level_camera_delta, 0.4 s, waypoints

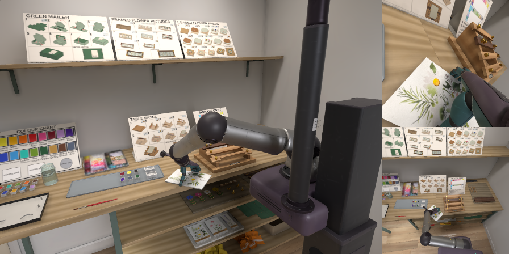R -44 581 1017, 0 100 1, 44 -1 90, 96, tips 15 -34 108, 21 126 110, 4 127 110, -13 125 109, -29 118 91. Base. Camera 580, -1 27 96, 100 4 0

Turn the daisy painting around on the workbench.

R500502502500537500500t500503502i499499501m500499500r500497502l500500500 B500500500
